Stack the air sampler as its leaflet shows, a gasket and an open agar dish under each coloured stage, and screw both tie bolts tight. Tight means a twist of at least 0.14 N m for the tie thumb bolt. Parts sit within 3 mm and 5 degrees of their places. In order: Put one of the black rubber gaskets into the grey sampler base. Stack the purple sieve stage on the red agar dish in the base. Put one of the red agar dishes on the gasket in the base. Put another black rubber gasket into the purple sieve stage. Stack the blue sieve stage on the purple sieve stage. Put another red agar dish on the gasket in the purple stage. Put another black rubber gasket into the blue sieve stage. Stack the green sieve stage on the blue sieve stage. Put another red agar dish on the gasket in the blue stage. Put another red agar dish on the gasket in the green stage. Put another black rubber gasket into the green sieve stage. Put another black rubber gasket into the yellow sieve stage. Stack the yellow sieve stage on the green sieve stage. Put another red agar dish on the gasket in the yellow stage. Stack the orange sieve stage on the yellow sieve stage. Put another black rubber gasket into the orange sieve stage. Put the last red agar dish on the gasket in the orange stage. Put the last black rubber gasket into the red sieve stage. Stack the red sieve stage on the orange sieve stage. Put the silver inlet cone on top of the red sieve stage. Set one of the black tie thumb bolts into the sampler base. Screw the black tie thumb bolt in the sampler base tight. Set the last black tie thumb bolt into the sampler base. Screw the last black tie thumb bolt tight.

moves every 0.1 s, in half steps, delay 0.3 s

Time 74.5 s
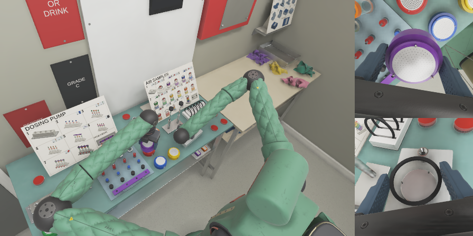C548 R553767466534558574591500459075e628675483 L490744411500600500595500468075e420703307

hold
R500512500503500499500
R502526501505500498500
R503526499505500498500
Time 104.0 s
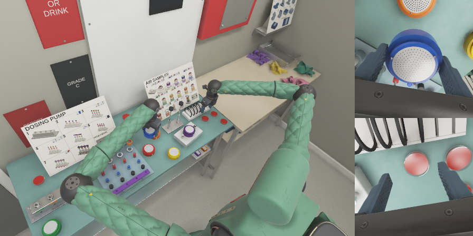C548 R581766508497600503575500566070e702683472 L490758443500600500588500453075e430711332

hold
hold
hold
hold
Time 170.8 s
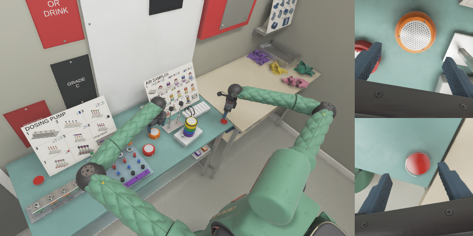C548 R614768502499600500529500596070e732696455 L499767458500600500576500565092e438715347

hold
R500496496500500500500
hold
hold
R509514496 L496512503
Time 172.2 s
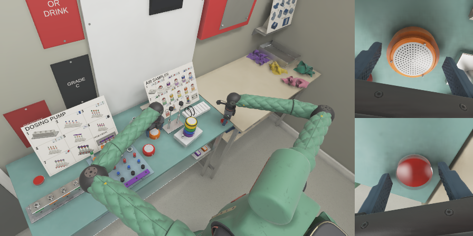C548 R618785501500600500525500597070e733702454 L496782461500600500576500565092e440722348

hold
L501498498500500500476
hold
L500498496
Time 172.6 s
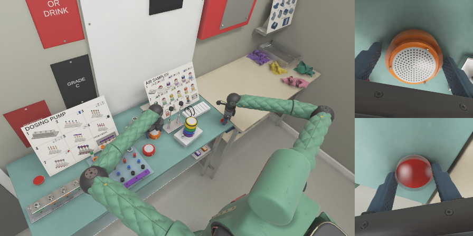C548 R618785501500600500525500597053e733702454 L496785461500600500576500565092e440723347

hold
hold
hold
L499496497500500500492
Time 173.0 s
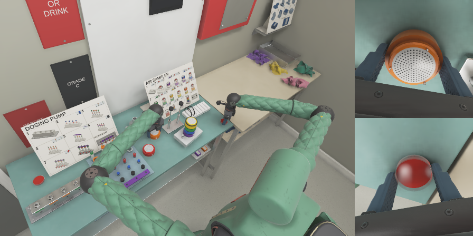C548 R618785501500600500525500597053e733702454 L496785461500600500576500565075e440723348

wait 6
R499484497 L500486496
R494468495 L502474492
R481452485 L506462480500498500500
R467440476 L512452468500494500500
R449428469 L520438458500492500500
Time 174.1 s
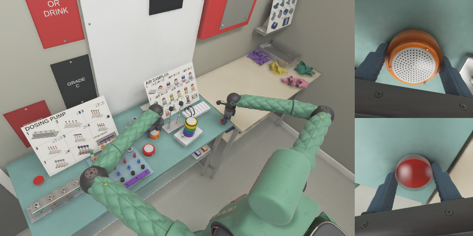C548 R618784501500600500525500597053e733702454 L496784461500600500576500565075e440723347

R438426463 L523428456500490500500e492470494
R433424460 L529422457500490500500e495468497
R434428461 L536424462500490500500e500470504
R433428460 L540430471498488499500e505474512
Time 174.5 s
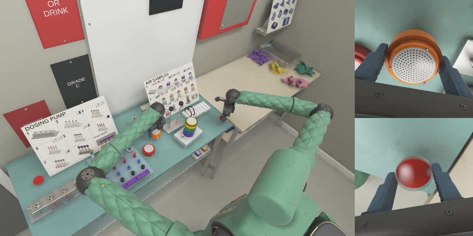C548 R611772497500600500525500597053e730699456 L499775455500600500573500568075e437719344

R431430459 L537438481498490499500e510480519
R429434459 L531452489500492500500e510480519
R427438458e430454535 L522468493500494500500
R423440453e421448535 L512480495
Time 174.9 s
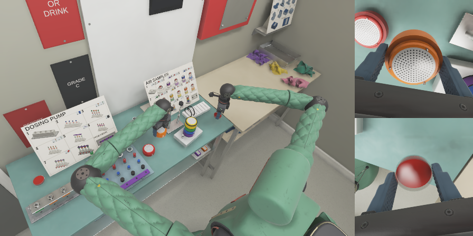C548 R596756489500600500525500597053e720692463 L506759448500600500567500574075e436711343

R419448451e417450533
R416458449e411456532
R415468451e407462531
R419480453e406468528
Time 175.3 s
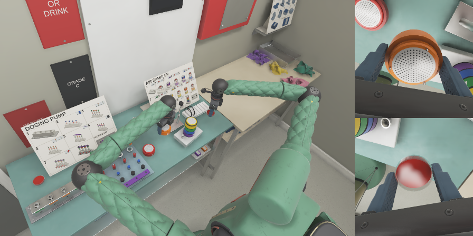C548 R580743480500600500525500597053e706681470 L511752446500600500564500577075e437707345

R425490454e411472523
R441498462
R459502474
R481500485
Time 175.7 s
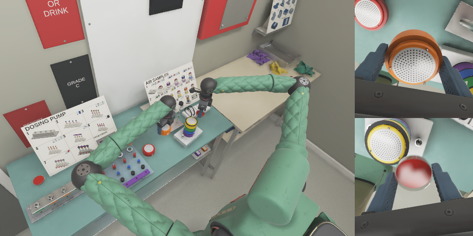C548 R561736470500600500525500597053e687672476 L511752446500600500564500577075e437707345

hold
hold
hold
R499514497
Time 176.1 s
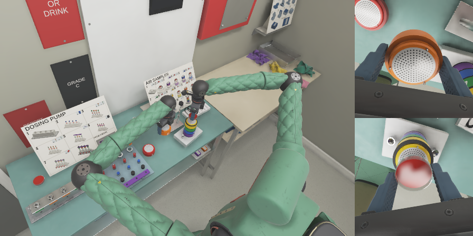C548 R552737464500600500525500597053e677669478 L511752446500600500564500577075e437707345

R499530497
R499530497
R502524496
R502518496
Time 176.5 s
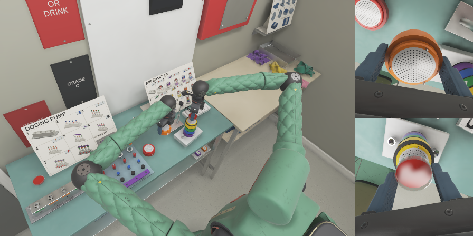C548 R552738464500600500525500597053e677669478 L511752446500600500564500577075e437707345

R499512497
R499506497
R499502497500500500514
hold
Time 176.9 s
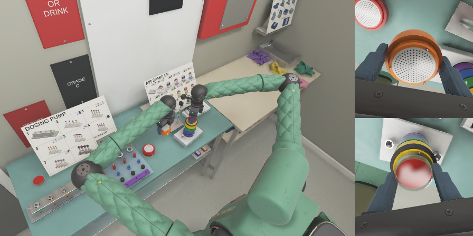C548 R552745464500600500525500597053e676672479 L511752446500600500564500577075e437707345

hold
hold
hold
hold
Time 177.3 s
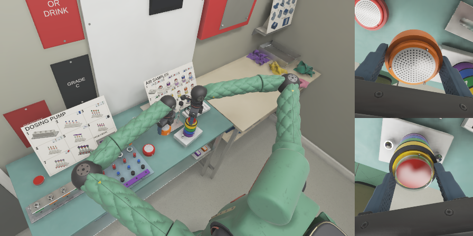C548 R552746464500600500525500597067e676673479 L511752446500600500564500577075e437707345

hold
R500496496
hold
R500496496
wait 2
R501482498500502500500
R501466498500504500500e492486498
R502450501500512500500
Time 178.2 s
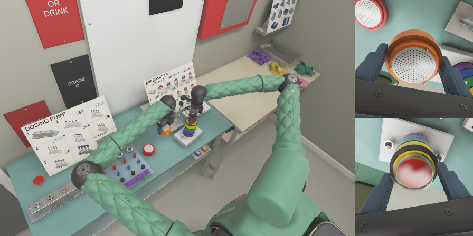C548 R552746464500600500525500597067e676673479 L511752446500600500564500577075e437707345

R503436504501522498527
R503424506499530497500
R503418511499534497500e495470493
R504418518499536497500e496466491
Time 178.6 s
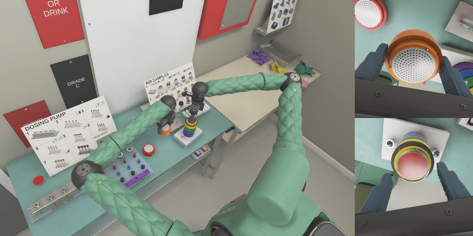C548 R552738465500600500532500595067e677670478 L511752446500600500564500577075e437707345

R507420522499536497500
R509428530499536497500
R510438537499536497500
R513444545499536497500
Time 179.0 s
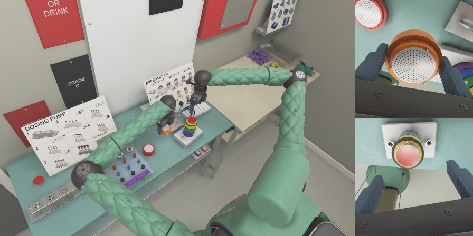C548 R553721469502600499555500583094e678663476 L511752446500600500564500577075e437707345

R513454548498534499500 L503494499
R515464553498534499500e496492498 L514484503500498500500
R518476557499536497500 L529472509500496500500
R516484560499536497500 L547458518500494500500
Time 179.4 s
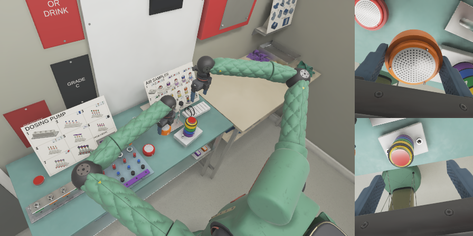C548 R556708478502600497576500565094e680659474 L511752446500600500564500577075e437707345

R516492560498536499500 L562448523500490500500
R516500560498536499500 L571444528500486500500
R517506558498534499500 L575448530503486499500
R515512558498536499500e488506505 L581454531503486499500
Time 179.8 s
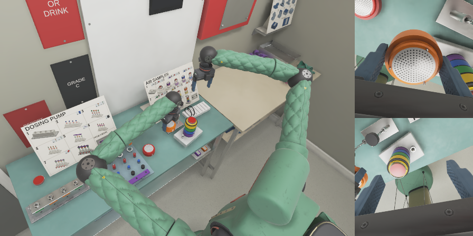C548 R559704490503600495589500545094e682658473 L517747449500600500562500578075e440705350

R513518552500536500500 L581462531500486500500
R512524547500532500500 L579478530500488500500e561486561
R511528540498530499500 L573496529501488498500
R506526528498524499500 L554508522
